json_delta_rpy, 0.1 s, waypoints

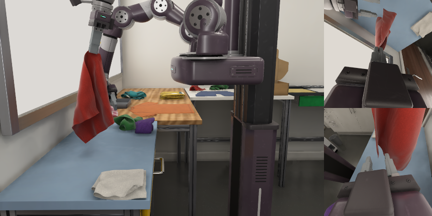R 388 -8 949, -32 85 -41, 94 35 -1, 39. L 415 64 1156, 26 1 -97, -41 91 -10, 2. Base. Camera 183 993 1136, 0 -98 -19, -100 0 -1

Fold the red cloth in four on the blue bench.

{"right": {"position": {"x": -0.1, "y": 5.9, "z": -1.9}, "rotation": {"roll": 0.0, "pitch": -0.1, "yaw": -0.2}}, "left": {"position": {"x": 0.0, "y": -0.3, "z": 0.0}, "grip": 0.03}, "base": {"forward": 0.1, "left": -0.4, "turn_left": 0.0}}
